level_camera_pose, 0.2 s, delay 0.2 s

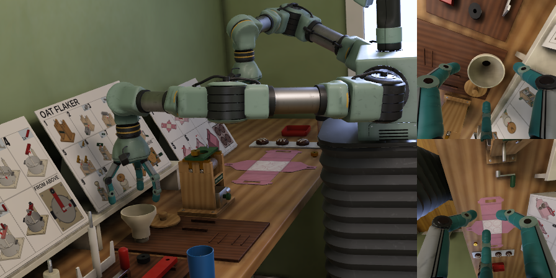R 81 428 1980, -1 100 0, -53 0 85, 41, tips 0 -29 147, 25 15 147, -25 14 146. L -228 534 1606, 0 100 0, -90 0 -44, 106, tips 0 62 147, 53 -31 147, -52 -30 147. Base. Camera 670, -2 25 97, 100 9 0
R520607745499600500447500585041t500500500i500500500m500500500 L443634651500600500410500456106t500500500i500500500m500500500 B500500500

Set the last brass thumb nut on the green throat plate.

R539614767500600500444500583042m500500501 L443634652500600500410500456106
